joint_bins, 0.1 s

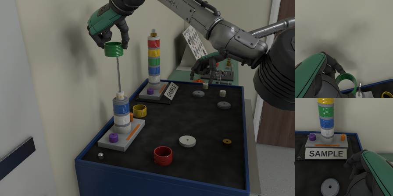R joints 30 92 -44 115 -115 31 -109, 480 -348 64, 19 46 -87, 92 -39 0, 49, tips 15 3 124, 15 90 125, 6 43 74, -10 40 66, -22 39 59. L joints 93 25 -60 58 72 -70 45, 682 99 308, 5 -49 -87, -100 -10 0, 29, tips 14 -14 125, 15 -72 125, 6 -45 62, -10 -43 56, -22 -42 51. Torso joints 351. Base. Camera 399 733 461, 26 -87 -41, -96 -28 -3

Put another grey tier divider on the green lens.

128 128 128 128 128 128 128 129 128 128 128 128 128 128 128 128 128 128 128 128 128 128 128 128 128 128 128 128 128 128 36 128 128 128 128 128 128 128 128 128 128 128 128 128 128 128 128 128 128 128
